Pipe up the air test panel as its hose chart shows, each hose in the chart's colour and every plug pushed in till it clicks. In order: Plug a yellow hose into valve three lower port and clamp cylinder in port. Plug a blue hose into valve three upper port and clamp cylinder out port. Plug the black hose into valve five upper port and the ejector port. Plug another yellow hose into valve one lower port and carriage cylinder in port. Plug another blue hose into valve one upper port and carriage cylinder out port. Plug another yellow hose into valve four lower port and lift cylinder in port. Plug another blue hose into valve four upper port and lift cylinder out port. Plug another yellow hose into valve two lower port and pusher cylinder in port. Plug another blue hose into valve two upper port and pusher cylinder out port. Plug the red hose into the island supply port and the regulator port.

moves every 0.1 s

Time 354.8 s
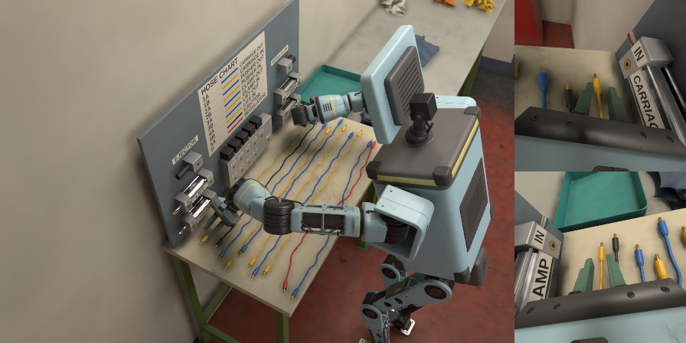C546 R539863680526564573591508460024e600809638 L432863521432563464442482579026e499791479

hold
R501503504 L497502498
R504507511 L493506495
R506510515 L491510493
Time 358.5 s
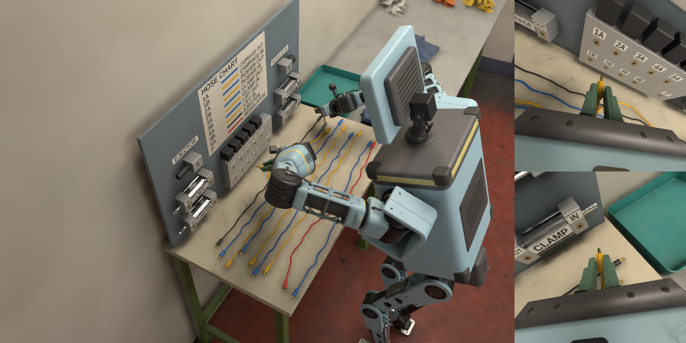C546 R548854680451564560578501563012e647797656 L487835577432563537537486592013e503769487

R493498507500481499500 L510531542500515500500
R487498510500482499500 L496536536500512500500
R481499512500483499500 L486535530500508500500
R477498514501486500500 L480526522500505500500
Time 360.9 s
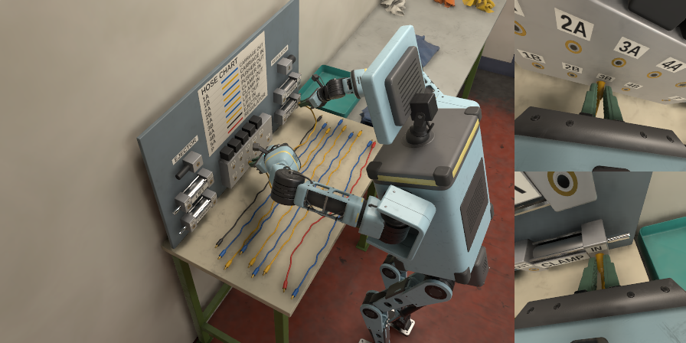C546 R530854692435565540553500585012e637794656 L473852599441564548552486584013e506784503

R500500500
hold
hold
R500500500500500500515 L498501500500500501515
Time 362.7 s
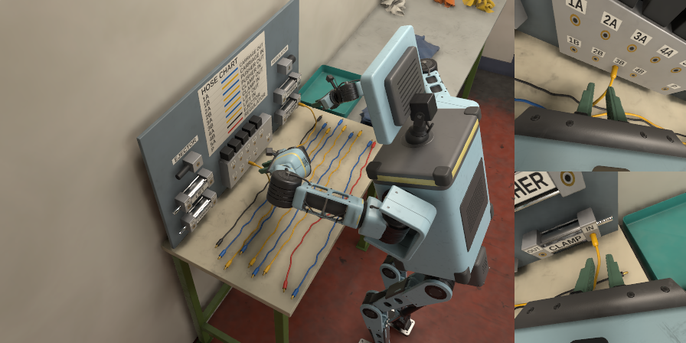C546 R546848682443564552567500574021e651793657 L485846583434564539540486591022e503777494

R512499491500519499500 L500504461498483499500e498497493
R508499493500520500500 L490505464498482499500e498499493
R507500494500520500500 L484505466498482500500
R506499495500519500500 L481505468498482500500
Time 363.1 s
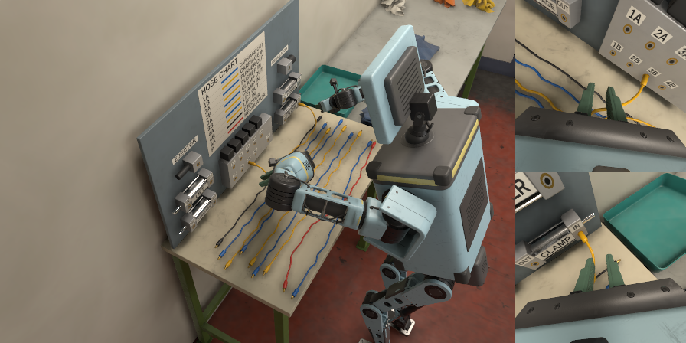C546 R550847679461564566586500551021e646794657 L482848566426565519515488598022e502777490

R506499495500519499500 L481506469497482499500
R505499495500519499500e476498499 L480505469497483499500
R504500495500519500500e475499498 L479505469498483500500
R504498496500519500500 L480505470498482500500
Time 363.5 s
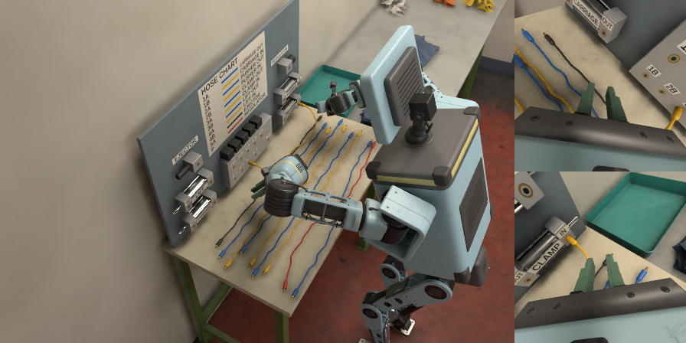C546 R552846677481564575597500525021e635795656 L473850553425566497489492599022e501779486

R504499495499519499500 L480505470498482500500e499502495
R504500495499519499500 L481505470498483500500
R503500495500519500500 L481505470498483500500
R503501494500519500500 L482506470498483499500
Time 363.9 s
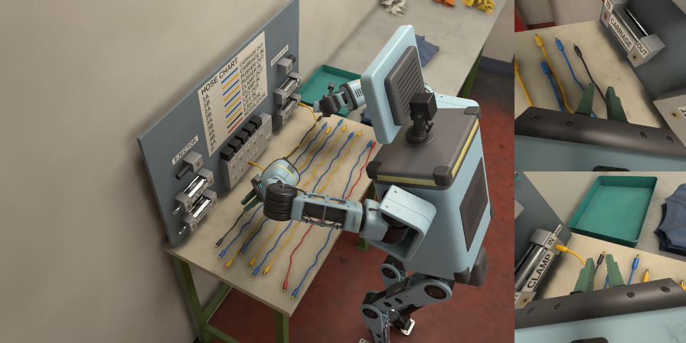C546 R554846675503564577600500496021e625796653 L465853539429566476463494593022e500781484

R503500494500519500500 L481505470499483500500
R503501495500519499500 L482505469498482500500
R503503494500518499500e478500492 L483505469498482500500
R502505493500518500500e478493492 L483504470498483500500
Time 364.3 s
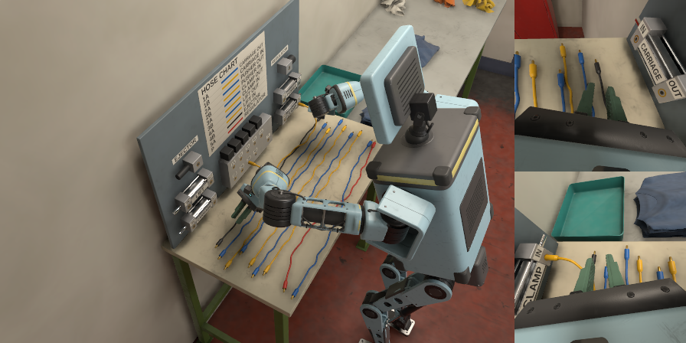C546 R555847672525564573595499468021e616798650 L457855526439566456439497579022e499784481

R502507493500519500500e477491491 L484505469498483500500
R499516494500516500500e477495489 L486506468498483500500e499505496
R496530496500510500500e478502488 L487507468498483500500
R493535496e481508488 L490510473499486500500
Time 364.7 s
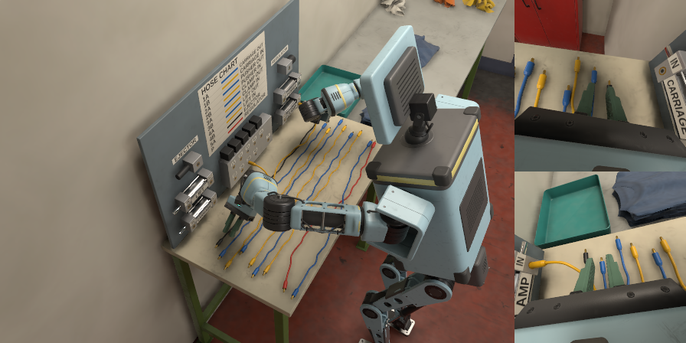C546 R555854670541564566585500447021e605796645 L451857511453564440421499561022e499787479

R491532495499501500500e484512489 L494516482499491499500
R492521495 L497514491500495500500
R497510497 L499507498
L500501500500500500500
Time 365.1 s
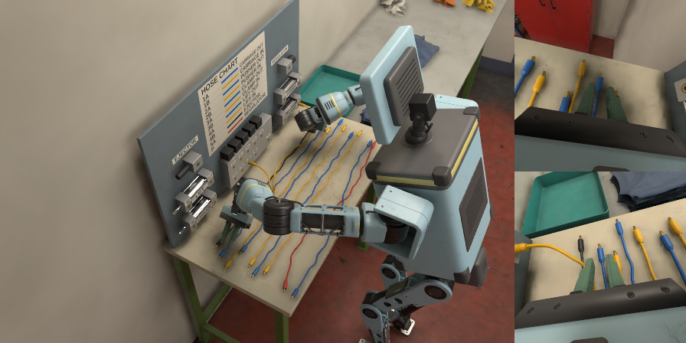C546 R552864668541564565584500446021e601800641 L449863506459564435415499553022e499791479

hold
L500500500
R501502502 L498502498
R504507507 L496506494
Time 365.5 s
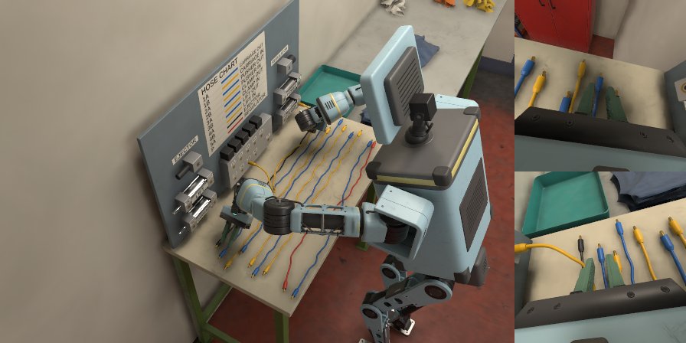C546 R552864668541564565585500447021e601800641 L449863506459564436416500554022e499791479

R506511510 L495511490
R507514511 L494513490
R506514510 L494513491
R504512507 L495512493
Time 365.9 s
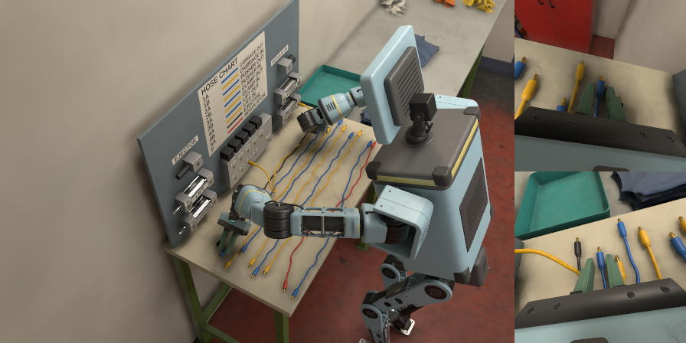C546 R555869673541564565585500447021e603803642 L447868502459564435416500554022e499795477

R502508504 L497508497
R501504501 L500504499
hold
hold
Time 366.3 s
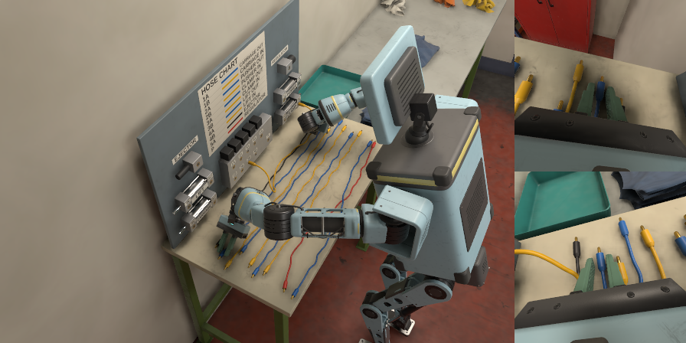C546 R556871674541564565585500447021e603804642 L446870501459564435416500554021e499796477

R501503501500501500478 L500502500500500500479
hold
hold
hold
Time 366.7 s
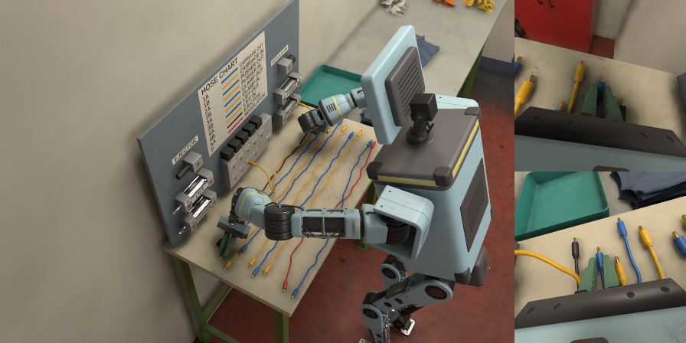C546 R556871673542564565584500446012e603804642 L446870501459564435415500553012e499796477

hold
hold
R499492498 L501492504
R500481494500499500500 L504480509500501500500
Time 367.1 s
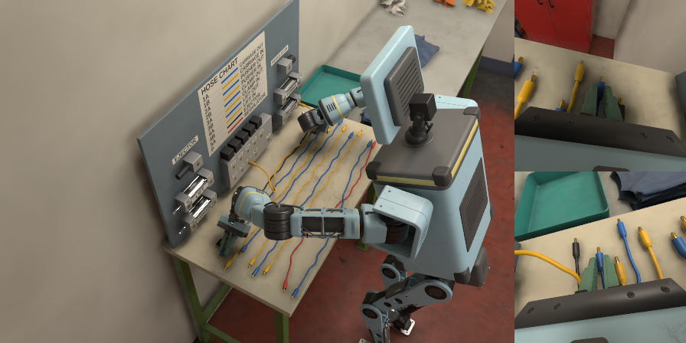C546 R556869673542564565584500446012e603803642 L447868502459564435416500554012e499795477

R503469490500496500500 L509466517500503500500
R506466487500492500500 L513460523501506500500e500473502
R503470489500487500500 L512458526501511500500
R498477493500484500500 L509461526501515500500
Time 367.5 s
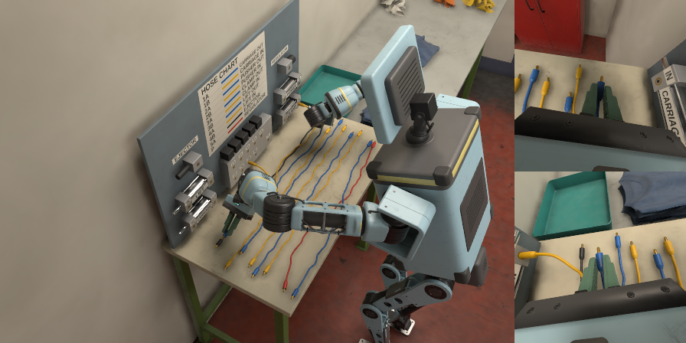C546 R557856668531564570592500460012e609795647 L451850512450565442424499564012e498784476

R495482495500483500500 L509464526502517500500
R493484496500483500500e513484507 L509465526502517500500
R492487496500482500500e510486505 L511470528502518500500
R491490496500482500500 L513475529502518500500
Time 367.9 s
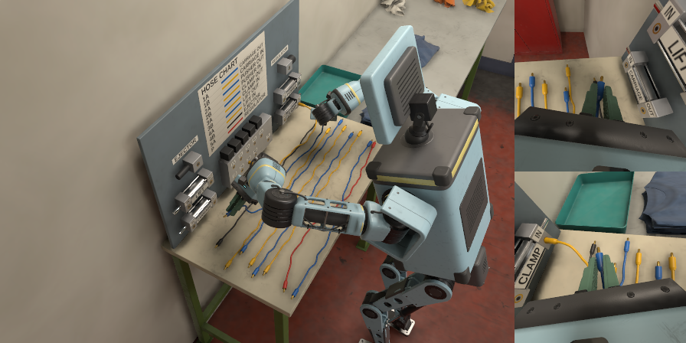C546 R554849666511564576599500486012e615789650 L456836524437566460444496582012e499775474

R490492495500482500500 L515481530502518500500
R489493495500483500500 L517488531502517500500e503488505
R488494494500482500500 L519493533502518501500e503490508
R488496494500482500500 L521497534502518500500
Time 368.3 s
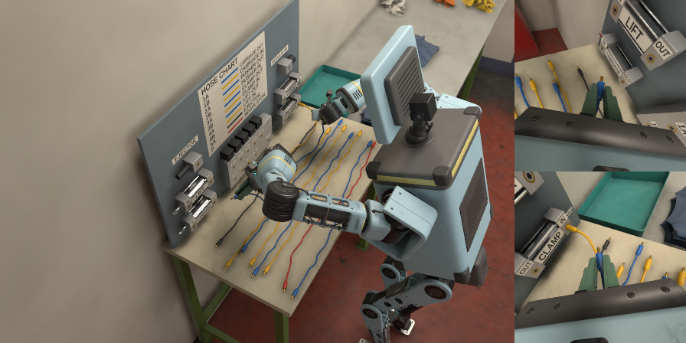C546 R549846664491564576599499513012e620786652 L463831538428566480468494595012e500769475

R487497493500482500500 L522500534502518500500
R486496493500482501500 L523501535502518500500
R486498493500482501500 L524503535502518500500
R486498492500483500500 L524502535502517500500e503498513
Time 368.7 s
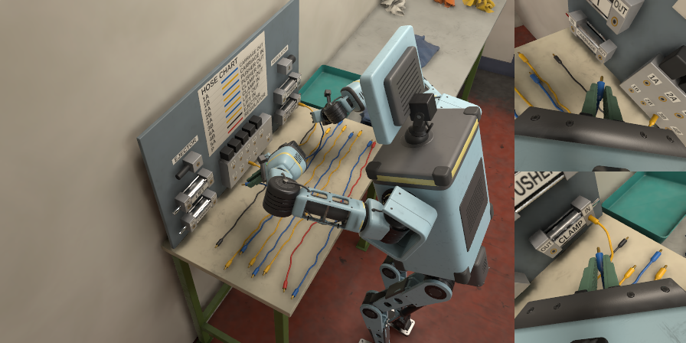C546 R543845660470564571592500539012e624785653 L473832553425566502495491599012e501769480

R486498492500483500500 L524501535502517500500e504497515
R485499493500482500500 L523501535502518501500
R484500493500482500500 L523503535502518500500
R482499494500482501500e506496501 L520503536502518500500
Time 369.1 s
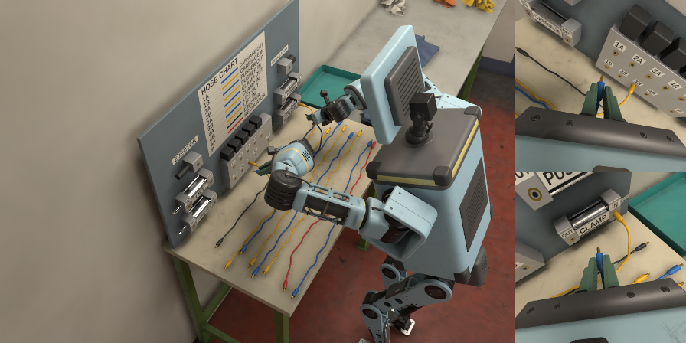C546 R536845657453564560578499562012e628784654 L483832569428565523521489597012e502769486

R480500495500482501500 L513504538502518501500
R476502498500483500500 L506505541502517500500
R470509504499485500500 L495507541502515500500
R467515509499487500500 L486507539502513500500
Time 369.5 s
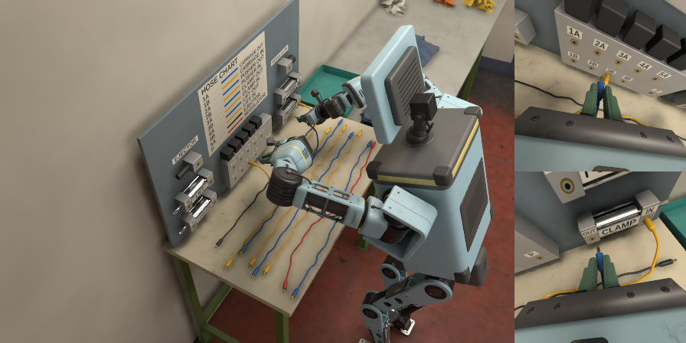C546 R524847657440564547561500579012e627784654 L484835587436564541544487589012e503772492

R475520509500489500500 L484507532501510500500
R486521506500492500500 L486505524501508501500e503505510
R495513503500496501500 L492503513
R500504501 L497500504501501500500
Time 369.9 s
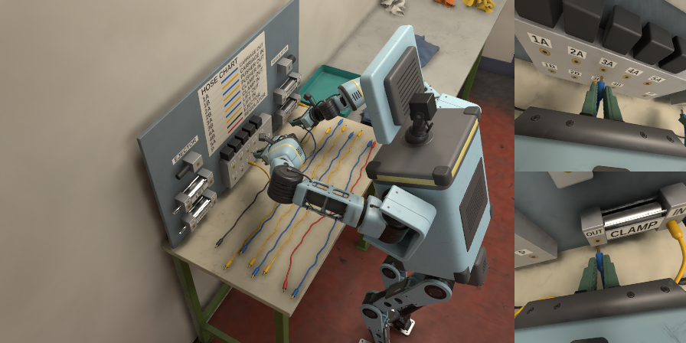C546 R519854660435564541553500585012e623787653 L479837596439563548552486584012e504775497

R501500500500500500500
hold
L499500499
hold
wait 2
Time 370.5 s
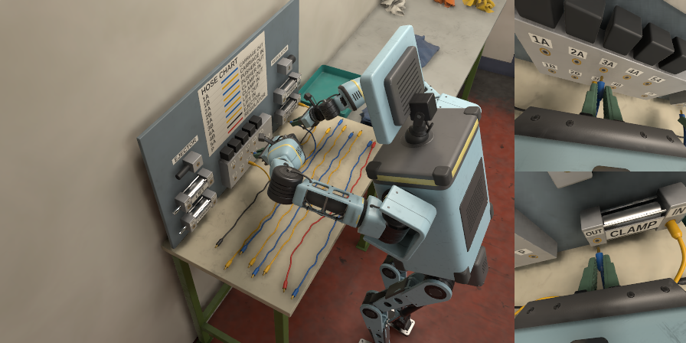C546 R519854660435564541553500585012e623787653 L479837595440563548552486584012e504775496

hold
R495500503 L496500503
R491501506 L492500506
R489501507 L490500507
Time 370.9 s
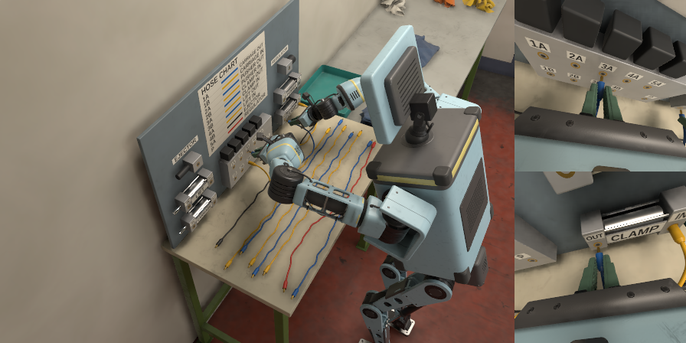C546 R516854661435564541553500585012e622788653 L477837597440563548552486584012e505776497

R490500506 L490500507
R491500506 L491500506
R490500506 L490500506
R488500507 L489500507
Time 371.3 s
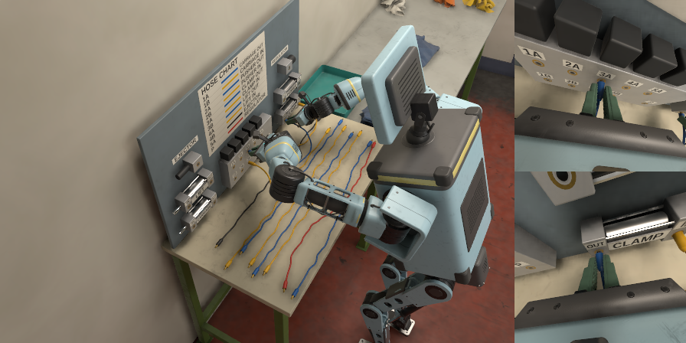C546 R514854663436565541553499585012e619788651 L474837599440564548552486584012e505777499

R488500508 L487500508
R489500507
R492500505
R496500502 L495500503
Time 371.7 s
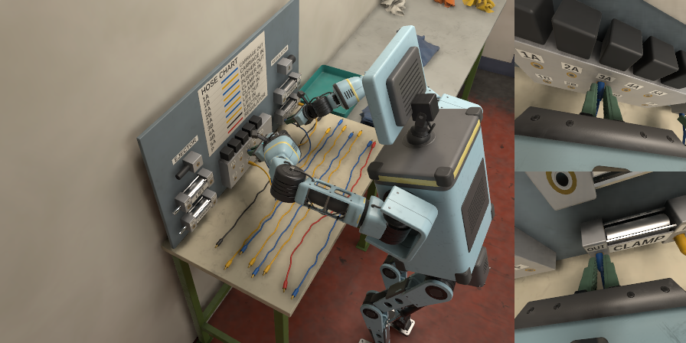C546 R513854664436565540553499585012e617788651 L473837599440565548552486584012e506777500

R499500500 L499500500
R500500500 L500500499
hold
hold
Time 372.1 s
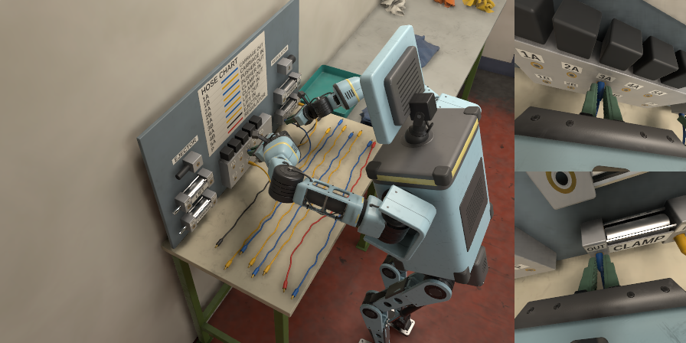C546 R513854664435565541553500585012e618788652 L473837599440564549552485584012e505777499

R499500500500500500515 L499500500500500500515
R499500500500500500510 L499500500500500500510
hold
L499500500
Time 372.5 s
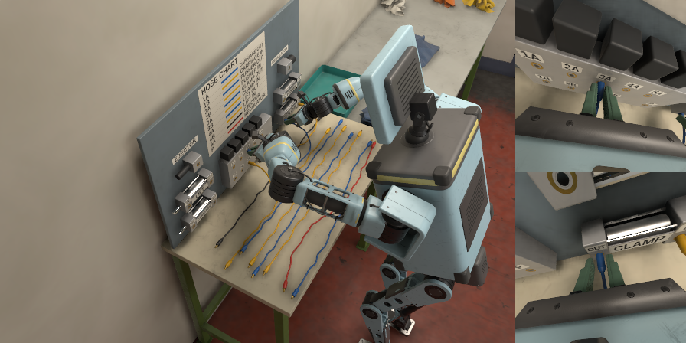C546 R512854664435565541553500585022e618788651 L473837599440564549553485584012e505777499

hold
hold
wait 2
R500499500 L501499500
R501499500
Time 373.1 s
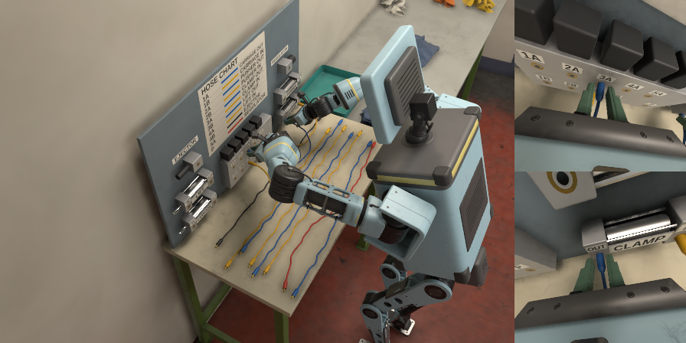C546 R512854664435565541553500585022e618788651 L473837599440564548552485584022e505777499

R503497499 L502497498
R509491495 L508492493
R516483490500501500500e515489505 L514486487500499500500
R527476486500506501500e520485506 L522487475499495500500e498483486
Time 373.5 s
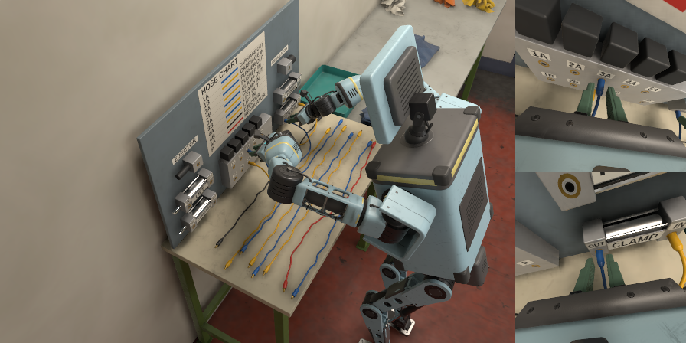C546 R516850662435564541553500585022e622785653 L476833596440564548552485584022e504774496

R535475485500511501500 L526491464499490500500e498482485
R537482490500514500500 L521497459499486500500
R536492497500516500505 L513504458498483499500
R530496505500517501500 L501509461498482499500
